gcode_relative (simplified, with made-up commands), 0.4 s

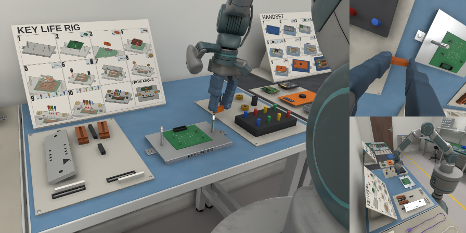R 621 -15 51, -6 13 -99, -44 88 14, 35. Base. Camera -105 198 396, 88 -11 -45, -12 -99 2

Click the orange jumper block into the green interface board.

G91 G1 X-42.2 Y82.2 Z7.3 A0.0 B0.1 C-3.8 S27.6
